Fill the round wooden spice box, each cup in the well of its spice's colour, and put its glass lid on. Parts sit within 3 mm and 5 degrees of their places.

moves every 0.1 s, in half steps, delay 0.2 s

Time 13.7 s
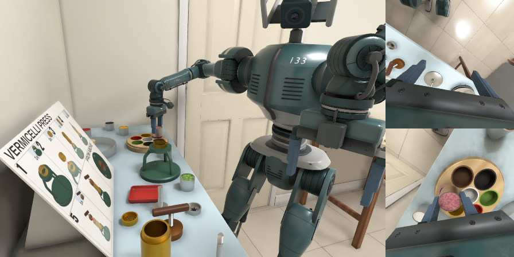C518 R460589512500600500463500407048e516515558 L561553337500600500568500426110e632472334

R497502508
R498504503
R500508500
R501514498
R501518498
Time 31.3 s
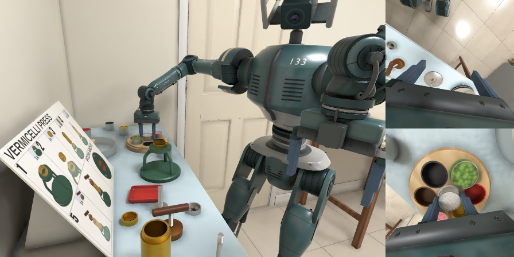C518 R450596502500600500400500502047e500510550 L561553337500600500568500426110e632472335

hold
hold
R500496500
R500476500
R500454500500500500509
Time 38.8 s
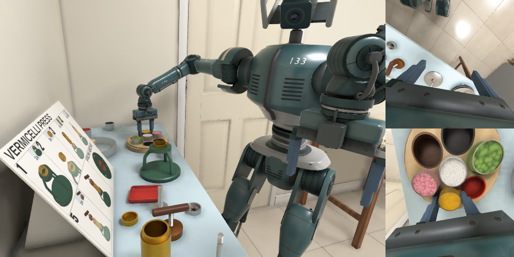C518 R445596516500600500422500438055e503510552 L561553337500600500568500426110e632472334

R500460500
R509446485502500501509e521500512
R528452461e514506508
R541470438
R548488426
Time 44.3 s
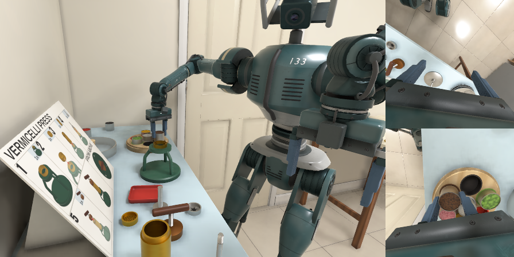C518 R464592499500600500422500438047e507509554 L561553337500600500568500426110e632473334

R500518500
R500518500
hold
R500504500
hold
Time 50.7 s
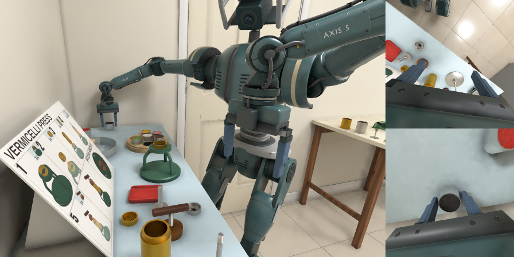C518 R387598551500600500405500468048e456514558 L533553356500600500568500427110e604472354

R500500500500500500490
R500498500500500500490
R500482500500500500490
R501458498
R512432491
R524418478
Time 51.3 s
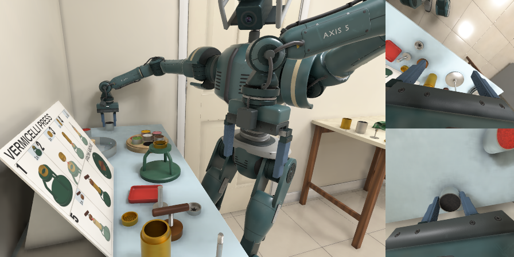C518 R387594551500600500405500468047e458513559 L533553356500600500568500427110e604472354

R546428457
R564450441
R575472429e543494533
R580488426e536500525
R582496424
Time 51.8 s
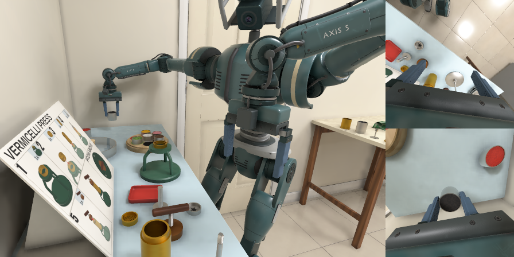C518 R398579541500600501405500468047e468510568 L533553356500600500568500427110e604472354

R582500424
R582502424
R582502424
R580500423
R580500423e492506497
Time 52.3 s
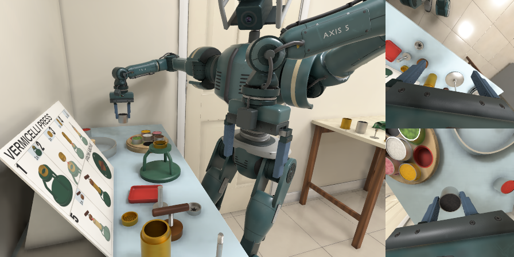C518 R421578519500600500405500468047e474509571 L533553356500600500568500427110e604472354

R582502424500500500500
R580502426
R582500424
R578500426
R570502433
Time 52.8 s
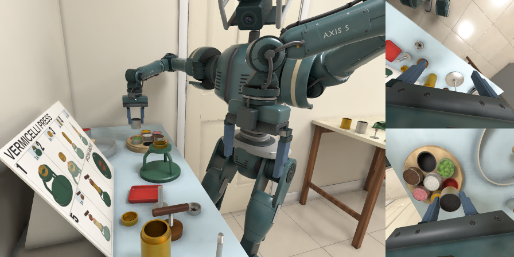C518 R440578501499600500405499468047e469510568 L533553356500600500568500427110e604472354

R561506444
R537520465
R514536488
R501542498
R498540499
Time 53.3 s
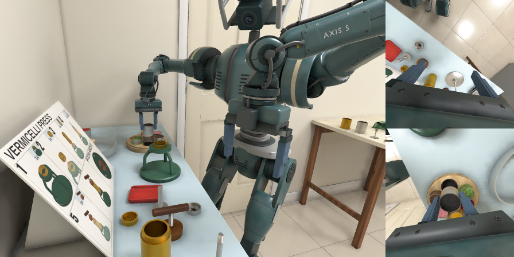C518 R455582487500600500405500468047e459512561 L533553356500600500568500427110e604472354

R498530499
R500518500
hold
hold
hold
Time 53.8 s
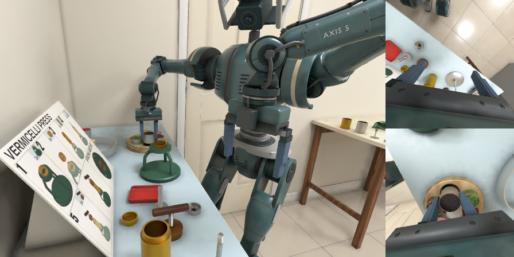C518 R455589487500600500405500468047e458513560 L533553356500600500568500427110e604472354

R500506500
R500512500
R500516500
R498516499
R500518500
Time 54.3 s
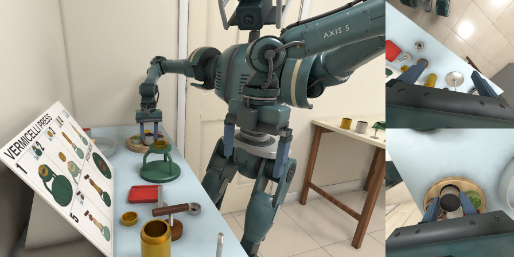C518 R455592487500600500405500468047e458513559 L533553356500600500568500427110e604472354

R500518500
R501518498
R501516498
R500510500
hold
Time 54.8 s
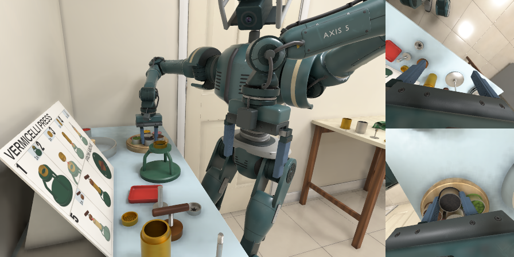C518 R455596487500600500405500468047e456514558 L533553356500600500568500427110e604472354

hold
R500504500500500500510
R500504500500500500508
hold
hold
R500486500
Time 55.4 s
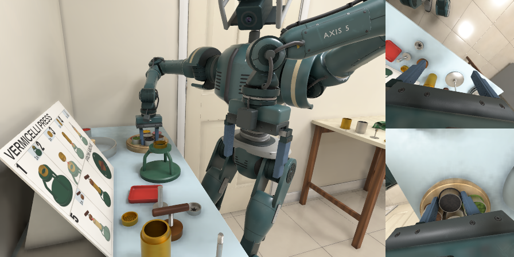C518 R455597487500600500405500468055e456515557 L533553356500600500568500427110e604472354

R500460500
R485440506500500500509
R462436516500498500500
R434452527500496500500
R413476534500494500500
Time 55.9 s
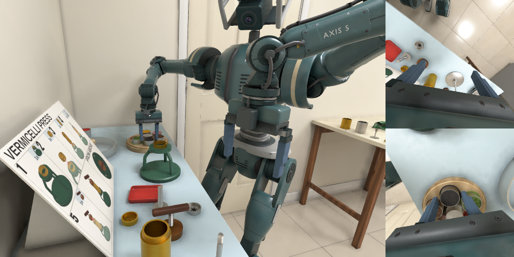C518 R453588488500600500405500468062e460512561 L533553356500600500568500427110e604472354

R399494538500494500500
R397500539500494500500
R395500540500494500500
R398500540500494500500
R398500540500494500500
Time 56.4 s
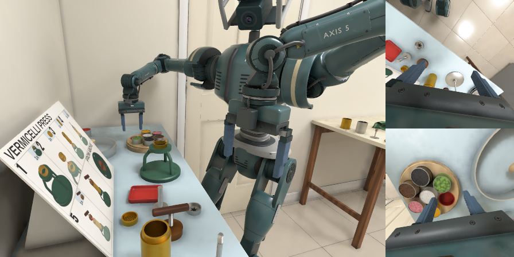C518 R426583498500600500407500463064e461511563 L533553356500600500568500427110e604472354

R397500539
R397502539502496501500
R397502542502494501500
R397500542500494503500e465508463
R395500540499494502500e461506455
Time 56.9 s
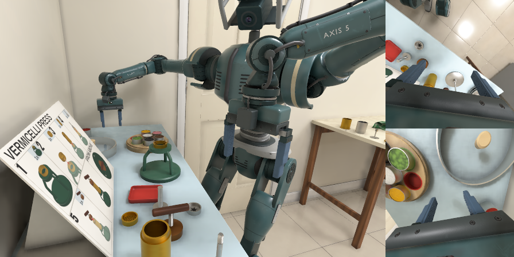C518 R402583508501600500409501459064e455513557 L533553356500600500568500427110e604472354

R397502539500494503500e454508444
R398504537502494501500e451510429
R407508535502496501500e453514420
R428518528500496503500
R455528519502496501500
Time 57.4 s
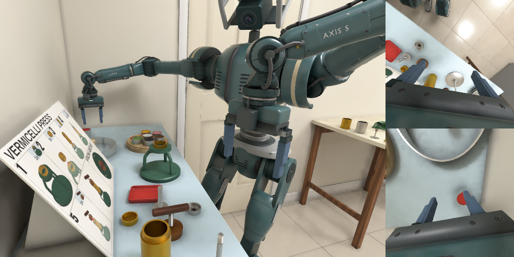C518 R373583519501600500411501454064e444516540 L533553356500600500568500427110e604473354

R478524508
R493514499
R500506500
hold
hold
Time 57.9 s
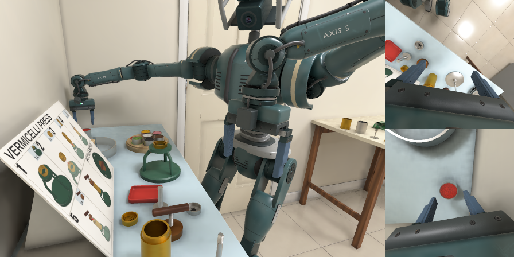C518 R367588521500600500412501453064e440519532 L533553356500600500568500427110e604473354

hold
R502520501
R503540500499500502492
R501548498
R501540498
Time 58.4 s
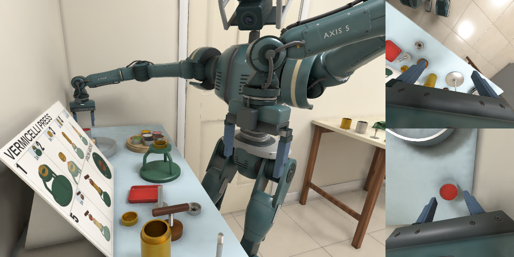C518 R368592521500600500412500453061e440521531 L533553356500600500568500427110e604473354

R500524500
hold
hold
R500500500500500500460
R500500500500500500460
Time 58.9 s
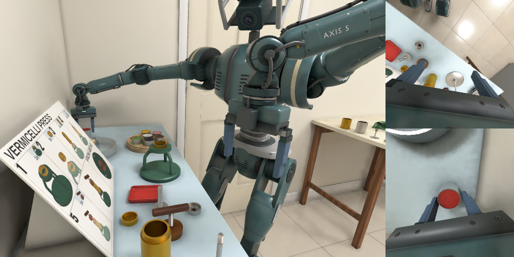C518 R368598521500600500412500453056e440523530 L533553356500600500568500427110e604473354

R500500500500500500460
R500500500500500500490
R500496500500500500490
R500480500500500500490
R503460500500496500500
R518438496500486500500
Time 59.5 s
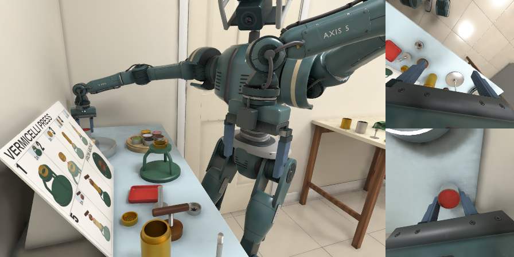C518 R368597521500600500412500453047e440522530 L533553356500600500568500427110e604473354

R538424494500474500500
R564436486500468500500
R586460481501466498500
R600482476501466498500
R606492474500466497500
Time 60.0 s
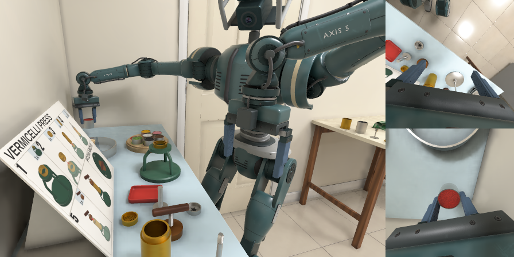C518 R377582519499600500422499437047e448514548 L533553356500600500568500427110e604473354

R609498473498466499500
R608500472498466499500
R608502472500466497500
R606502474500466497500
R606502474500466497500
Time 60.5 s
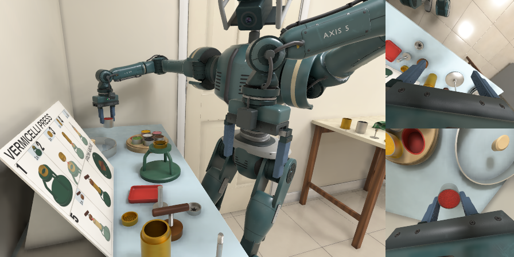C518 R407580512499600500448500415047e461512563 L533553356500600500568500427110e604473354

R606504474500466497500
R594514477500466497500
R576526480498466499500
R544534489500478500500
R518534496
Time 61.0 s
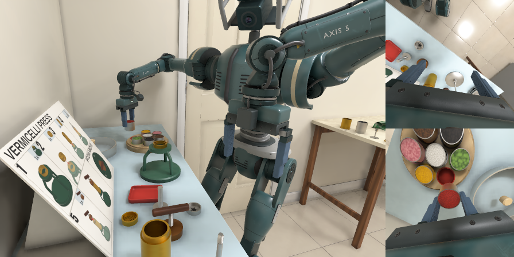C518 R430582506500600500473500404047e469509569 L533553356500600500568500427110e604473354

R504526498
R498516499
R500508500
hold
hold
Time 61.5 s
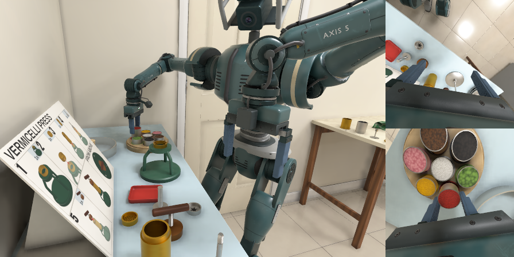C518 R434589505500600500479500402047e468509568 L533553356500600500568500427110e604473354

hold
R499504502
R496510502498498499500
R497514500
R500516500500500500500
R500518500
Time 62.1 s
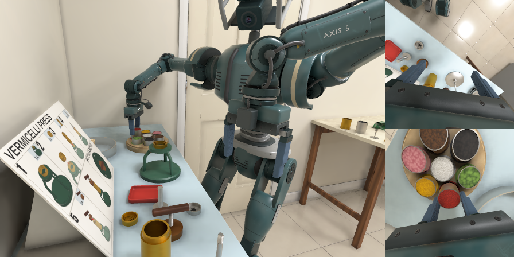C518 R434591505500600500480500402047e468509567 L533553356500600500568500427110e604473354

R500520500
R500520500
R500516500
R500510500
hold
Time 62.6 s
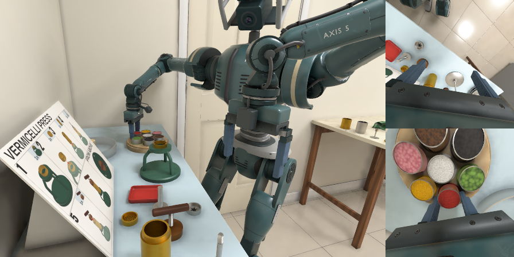C518 R434596505500600500480500402047e466510566 L533553356500600500568500427110e604473354

hold
R500504500500500500510
R500504500500500500508
hold
hold
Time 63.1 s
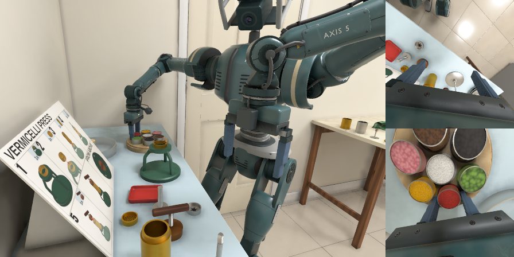C518 R434596505500600500480500402055e466510566 L533553356500600500568500427110e604473354

R500496500
R500472500
R497446498500500500491
R479432484
R460436467
R435456447
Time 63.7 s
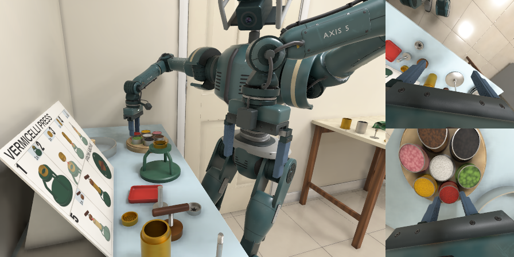C518 R433587504500600500480500402046e467509567 L534553356500600500568500427110e604473354

R419482438
R413496430
R411500429e428514419
R411500429e437510415
R414502431e443504413
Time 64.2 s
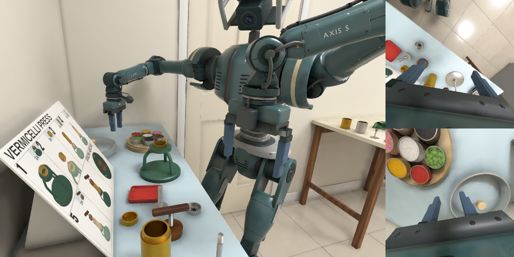C518 R413581488501600500480500402046e451514552 L533553356500600500568500427110e604472354

R428508442e458508424
R443510456
R467516477
R488516493
hold
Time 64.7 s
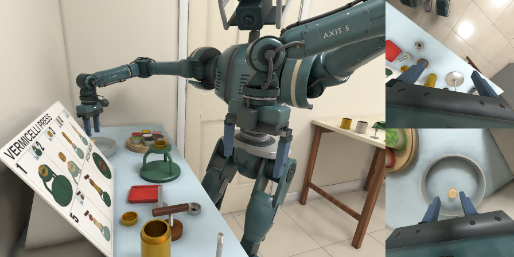C518 R396583474500600500480500402046e441516534 L533553356500600500568500427110e604472354

hold
R500500500
hold
R500504500
R498520499
R496536499500500500491
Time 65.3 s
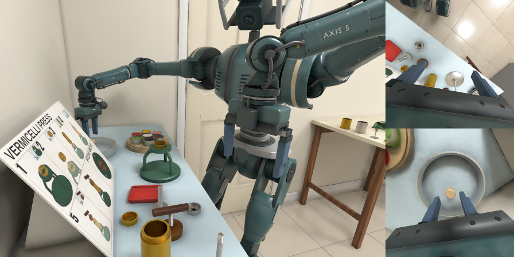C518 R396585474500600500480500402046e441516534 L533553356500600500568500427110e604472354

R496544499
R498540499
R500524500
hold
hold
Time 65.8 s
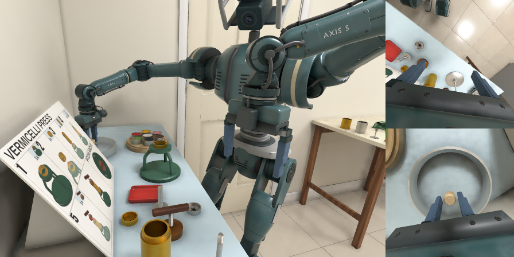C518 R395594474500600500480500402037e440519532 L533553356500600500568500427110e604472354

R500500500500500500463
hold
hold
hold
R501496498
